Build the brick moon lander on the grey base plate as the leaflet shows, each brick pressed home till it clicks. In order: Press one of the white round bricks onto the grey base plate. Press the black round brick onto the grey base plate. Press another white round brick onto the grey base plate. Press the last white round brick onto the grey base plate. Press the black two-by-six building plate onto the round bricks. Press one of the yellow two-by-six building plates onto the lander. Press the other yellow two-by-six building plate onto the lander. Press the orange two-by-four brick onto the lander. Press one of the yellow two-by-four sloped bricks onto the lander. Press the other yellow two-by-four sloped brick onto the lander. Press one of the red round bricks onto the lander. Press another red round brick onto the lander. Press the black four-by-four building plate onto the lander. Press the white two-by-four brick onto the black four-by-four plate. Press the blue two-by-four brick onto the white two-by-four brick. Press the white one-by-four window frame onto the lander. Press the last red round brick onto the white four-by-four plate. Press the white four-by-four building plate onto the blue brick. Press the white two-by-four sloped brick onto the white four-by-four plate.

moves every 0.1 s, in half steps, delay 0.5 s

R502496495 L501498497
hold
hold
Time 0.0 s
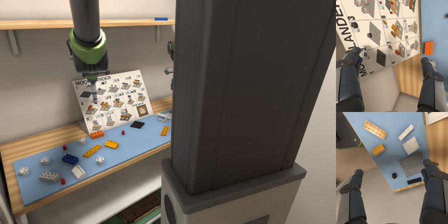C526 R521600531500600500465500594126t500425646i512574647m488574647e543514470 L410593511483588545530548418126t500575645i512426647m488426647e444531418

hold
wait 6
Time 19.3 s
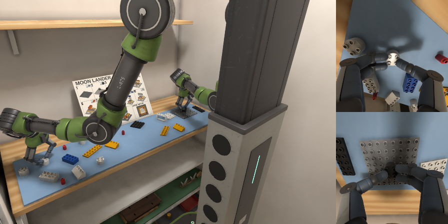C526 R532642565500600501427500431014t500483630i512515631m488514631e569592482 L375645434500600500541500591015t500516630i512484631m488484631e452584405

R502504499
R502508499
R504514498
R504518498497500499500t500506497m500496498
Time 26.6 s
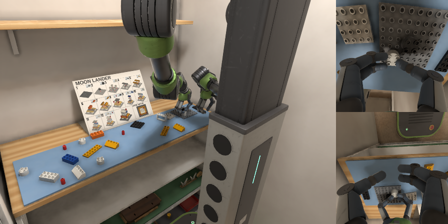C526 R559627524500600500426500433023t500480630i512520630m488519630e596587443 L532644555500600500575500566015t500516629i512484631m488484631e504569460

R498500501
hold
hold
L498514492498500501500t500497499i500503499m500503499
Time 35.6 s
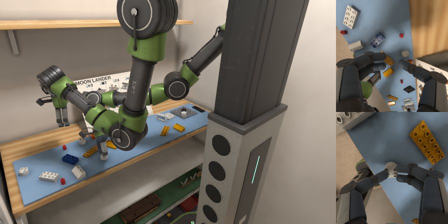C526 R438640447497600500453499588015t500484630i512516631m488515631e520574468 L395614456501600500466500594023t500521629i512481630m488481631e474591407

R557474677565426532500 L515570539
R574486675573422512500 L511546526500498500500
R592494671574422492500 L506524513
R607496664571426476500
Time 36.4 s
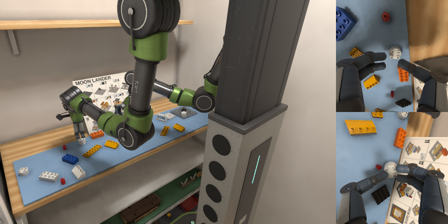C526 R450626502442580515425440527015t500484629i512516631m488515631e552589477 L401639473501600500463501593023t500521629i512481630m488481631e478591408

R650498617513466442500
R653498609504472445500
R656498601492478448500
R657498596484482450500
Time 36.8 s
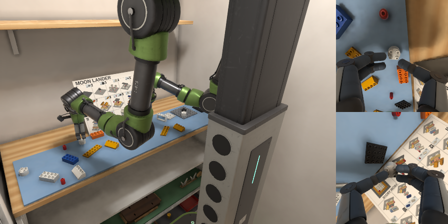C526 R469626527451585521413455477015t500484629i512516631m488515631e559591478 L401640473501600500462500593023t500521629i512481630m488481631e478591408

R657500594477482458500
R652502594471478465500
R638516601477470476500
R618534606486462485500
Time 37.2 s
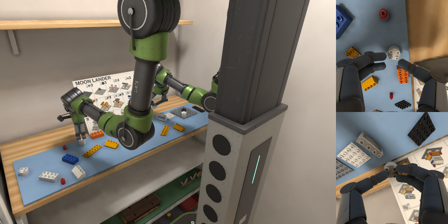C526 R490626544472594520411482458015t500484629i512516631m488515631e561591480 L401640473501600500462500593023t500521629i512481630m488481631e478591408

R588558595495462494500
R560576571499470498500
R534572541502482499500
R516554519502490499500
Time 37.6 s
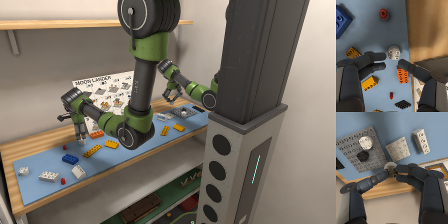C526 R518626561495600505415498448015t500484629i512516631m488515631e562590488 L401640473501600500462500593023t500521629i512481630m488481631e478591408

R505530506
Rt500504498i500496497m500497498
L502498499
hold
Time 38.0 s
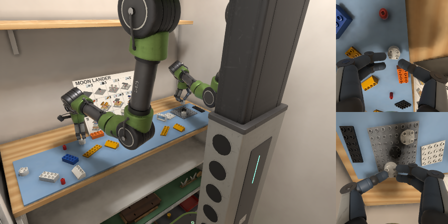C526 R532636576499600499426499433015t500484629i512516631m488515631e564590491 L401640474501600500462500593023t500521629i512481630m488481631e478591408

R502500499i500496498
hold
hold
hold
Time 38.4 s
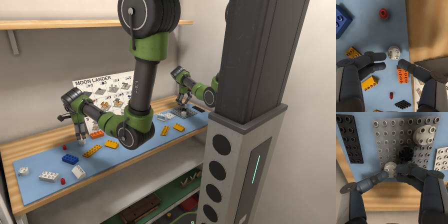C526 R533641577500600499428499431015t500484629i512516630m488515630e565590491 L401640473501600500462500593023t500521629i512481630m488481631e478591408

L499500498
R499498498
hold
hold
L501498497
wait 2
R501502497504500498500 L500508500
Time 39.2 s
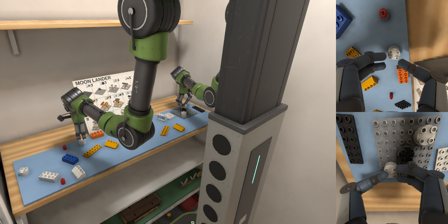C526 R533641577500600500428499431015t500484630i512515630m488515630e565590491 L401640474501600500462500593023t500521629i512481630m488481631e478591408

R500506496508500498500 L498516501501498502500
R500508496 L498524501
R500506496 L499526498
R501504497502500499500 L500522500
R502504499 L502516499t500496500i500504500m500504500
R502504499 L502508499m500505500
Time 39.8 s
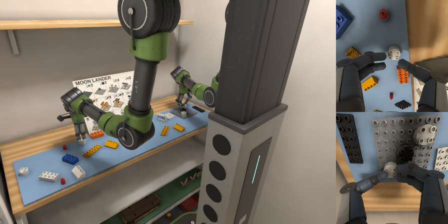C526 R533642577500600500428500431015t500484630i512515630m488515630e565590490 L401640473501600500462500593023t500521629i512481630m488481631e478591408

R500504500 Lt500495501i500505501m500505500
R501504497 Lt500495500i500505500m500505500
R501508497 Lt500495500i500505500m500505500
R503514496t500506497 Lt500498498i500501499m500502499
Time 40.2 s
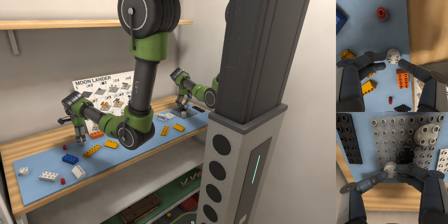C526 R533643577501600503428503431015t500484630i512515630m488515630e565590489 L401645474500600500462500592023t500520629i512481630m488481631e479591408

R503520496497500499500m500497499 Lt500495496i500503497m500503497
R503524496t500507497i500495498m500496499 L500502500t500493495i500504497m500505497
R502526495
R504524494t500506498
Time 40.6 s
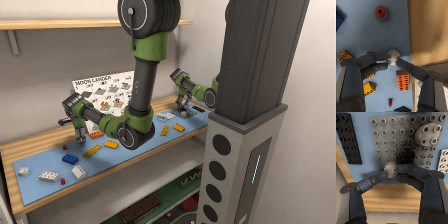C526 R533643577501600503428503431015t500483629i512515630m488515630e565590489 L401645474500600500462500592014t500517630i512485631m488485631e479591408

hold
hold
R503512496t500505498i500496499m500496499 L501488502
R501500497500500500500t500502500i500499500m500499500 L504470503500502500500
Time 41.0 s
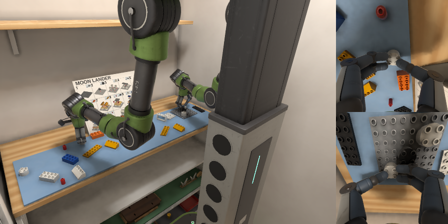C526 R533645577501600503428503431015t500484628i512516630m488516630e565590489 L401645474500600500462500592015t500517630i512485631m488485631e479591408

R502498499t500499500i500501500m500501500 L514436511500506500500
R502494499t500498500i500502500m500502500 L531408522500512500500
R502482499i500503500m500503500 L563408545500522500500
R503468496t500498500i500502500m500502500 L592426568500534500500
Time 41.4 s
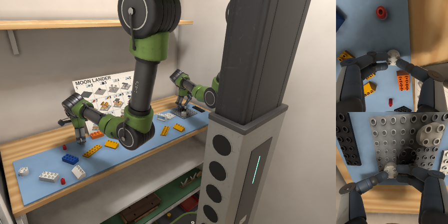C526 R533645577501600503428503431015t500484628i512516630m488515630e565590490 L401645473500600500462500592015t500517630i512485631m488485631e478591408

R511450490501502502500t500498501m500502501 L619458590500544500500
R523442479498504501500i500501501 L634480603500552500500
R546452462496508502500 L641494608500554500500
R565470443496512502500t500499501 L642496610502556499500
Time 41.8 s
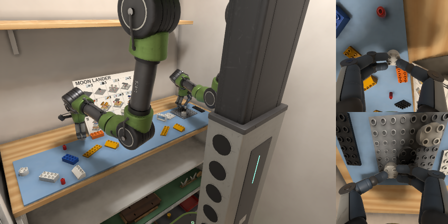C526 R533644577502600503428503431017t500483628i512517630m488516630e565590489 L403635476500600500465500594014t500517630i512485631m488485631e479591409

R576488433496516502500m500501500 L645498611502554499500
R576496433496516502500 L645498611501554497500
R559498448496512502500 L645500611501552497500
R539500467 L643500612501552497500
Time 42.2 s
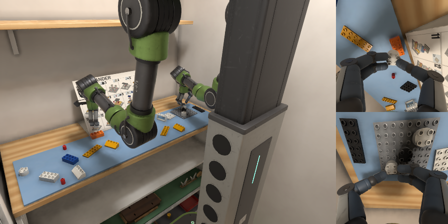C526 R535637575501600503427503432021t500481629i512519630m488518630e567591487 L422628491499600500489500599014t500517630i512485631m488485631e481591411

R518500482497504499500 L643500612502550499500
L643500612502548499500
R503498496 L643500612502546499500
L642500610502544499500
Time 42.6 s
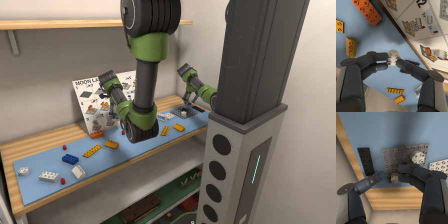C526 R547634565500600501422501438022t500480630i512519631m488519630e573593477 L445628509499600500520500598014t500517630i512485631m488485631e482590419

L638500605501540497500
L627502597502536499500
L600514575502528499500
L568528551502518499500
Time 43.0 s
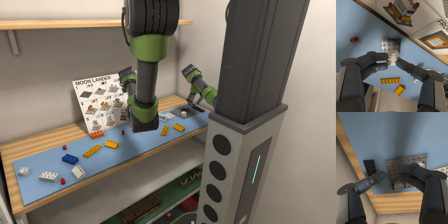C526 R550634562500600500420500440022t500480630i512519631m488519630e574593475 L469628528499600500547501588014t500517630i512485631m488485631e484586432

L538532526
L516528510502504499500
L504518500
hold
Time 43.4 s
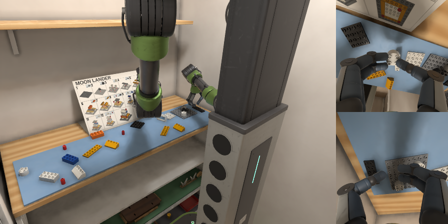C526 R551634562500600500420500440022t500480630i512519631m488519630e574593475 L491629545499600500565501576014t500517630i512485631m488485631e488579447

hold
hold
hold
hold
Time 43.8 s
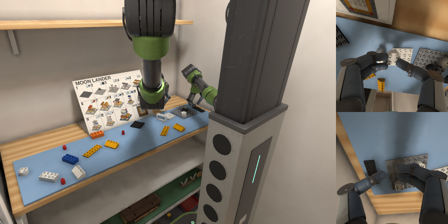C526 R550634562500600500420500440022t500480630i512519631m488519630e574593475 L497634550499600500570500572014t500517630i512485631m488485631e490577451

hold
R498498496 L498498496
hold
hold
hold
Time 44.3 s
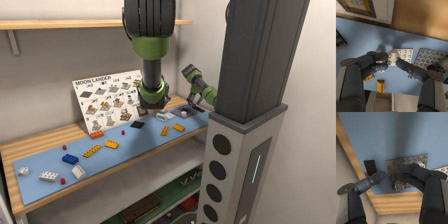C526 R551634562500600500420500440022t500480630i512519631m488519630e574593475 L497635550499600500570500571014t500517630i512485631m488485631e490577451

B500499500
B498491499
B496479498
B494469497
B494470497
B496480498
hold
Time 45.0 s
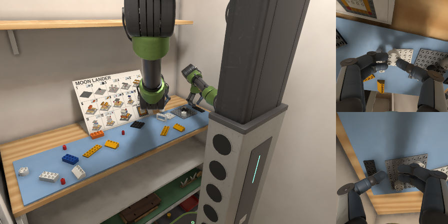C526 R551634562500600500420500440022t500480630i512519631m488519630e575593476 L498635550500600501570500571014t500517630i512485631m488485631e491577451

R487494491502500499500
R486492489 L484498490501500497500
L496498496
hold
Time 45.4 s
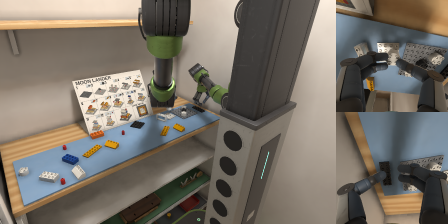C526 R563635568500600500420500440022t500480630i512519631m488519630e584593480 L510635557499600500571500571014t500517630i512485631m488485631e499577456

R511502504
hold
hold
hold
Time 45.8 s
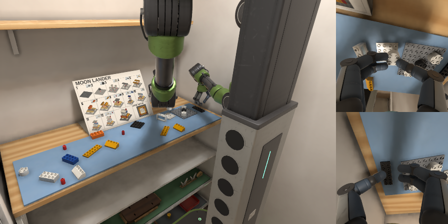C526 R561634567500600500420500440022t500480630i512519631m488519630e585593481 L508635556500600501571499571014t500517630i512485631m488485631e500577457

hold
hold
hold
hold
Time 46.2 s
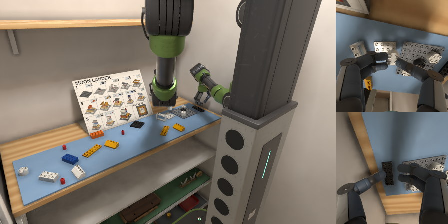C526 R563635568500600500420500441022t500480630i512519631m488519630e586593481 L510635557500600500571500571014t500517630i512485631m488485631e501577458

L504498500
L510500506500502500500
L525504519500506500500
L541512533500508500500
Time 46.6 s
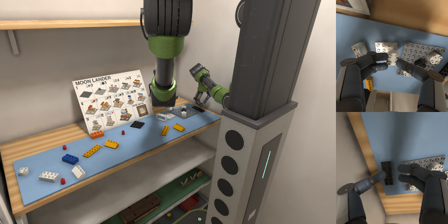C526 R562634568500600500420500440022t500480630i512519631m488519630e586593481 L509635557500600500571500571014t500517630i512485631m488485631e501577458

L554524540498510501500
L557532543498510501500
L546530533500508500500
L529522521
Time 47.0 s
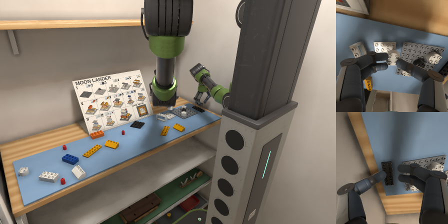C526 R563634568500600500420500440022t500480630i512519631m488519630e586593481 L511635558500600500571500570014t500517630i512485631m488485631e501576459

L513512509
hold
hold
L501498497
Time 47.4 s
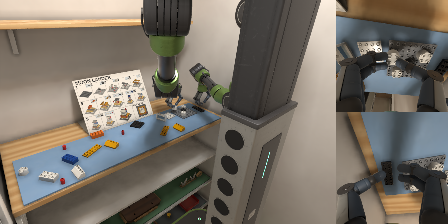C526 R563634568500600500420500440022t500480630i512519631m488519630e586593481 L518639564499600499575501566014t500517630i512485631m488485631e504571466

hold
hold
L500500496500502500500
L498502496502504499500
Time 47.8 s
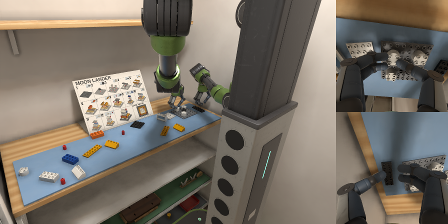C526 R563634568500600500420500440022t500480630i512519631m488519630e586593481 L521641567500600499576501565014t500517630i512485631m488485631e505566471

L498504496
L498504496
L500504496
L501504497
L501504497
L501504497
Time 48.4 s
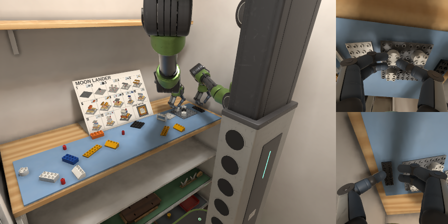C526 R563634568500600500420500440022t500480630i512519631m488519630e586593481 L521642567500600500576500564014t500517630i512485631m488485631e505566471

L500504496
L500508496
L499514494
L498520492498502501500
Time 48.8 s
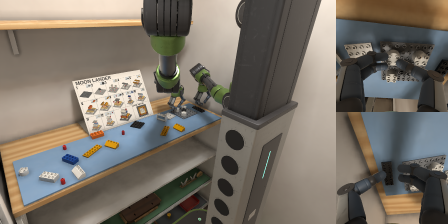C526 R563634568500600500420500440022t500480630i512519631m488519630e586593481 L521643567500600500577500564014t500517630i512485631m488485631e505566471

L497524490
L496528488496500500500
hold
L498526487
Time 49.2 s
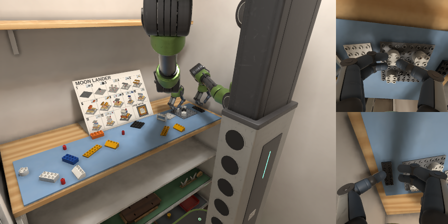C526 R563634568500600500420500440022t500480630i512519631m488519630e586593481 L521643567500600500577500564015t500516629i512485631m488485631e505566471

hold
hold
hold
R496500509 L500512491498500501500t500495499i500504499m500504499
